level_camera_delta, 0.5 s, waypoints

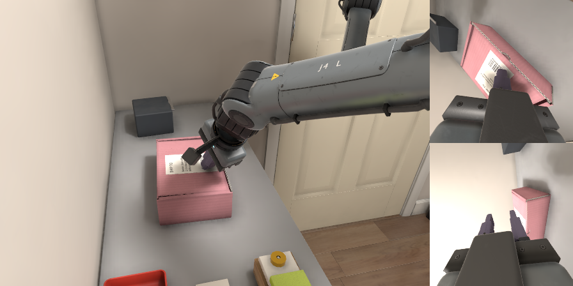R 52 349 733, -98 14 -15, 14 99 2, 37. L -13 415 591, -28 83 48, 45 56 -69, 0. Camera 497, 0 52 85, 100 0 0

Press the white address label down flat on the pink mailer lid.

R500500500500500500500 L511447496500500499538
